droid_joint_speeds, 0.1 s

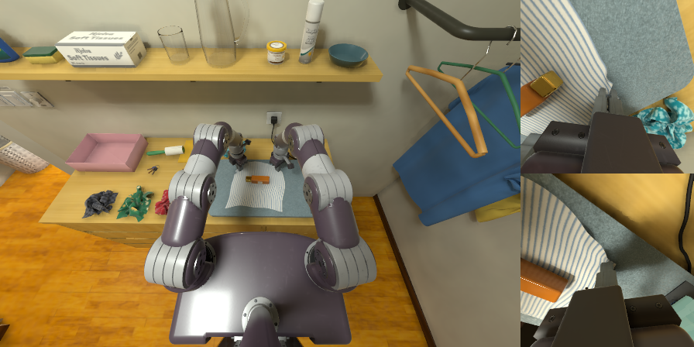R joints -11 68 9 66 0 36 -32, 554 -97 925, 1 0 -100, 67 -74 1, 0. L joints -8 71 3 69 0 37 141, 560 115 925, 0 0 -100, 74 68 0, 8. Torso joints 860. Base. Head 0 57. Camera 12 0 1722, 54 0 -84, 0 -100 0

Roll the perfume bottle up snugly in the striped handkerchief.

[0.00, 0.00, 0.00, 0.00, 0.00, 0.00, 0.00, 0.98, 0.00, 0.00, 0.00, 0.00, 0.00, 0.00, 0.00, 0.92, 0.000, 0.000, 0.000, 0.00, 0.00, 0.00]
